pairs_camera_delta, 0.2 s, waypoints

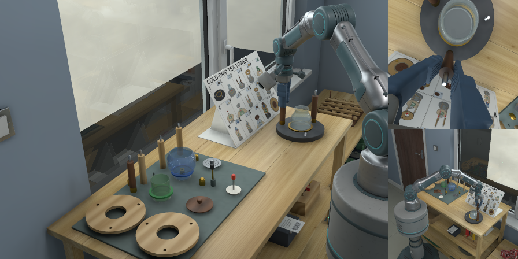R 368 -108 1961, 5 89 46, -45 43 -78, 23. Base. Camera 946, -4 -89 -46

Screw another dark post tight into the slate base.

position x=-4 y=-2 z=+4 rotation rx=+1.6 ry=+25.0 rz=+13.6 grip=-23 | base forward=+0 left=+0 turn_left=+0.0
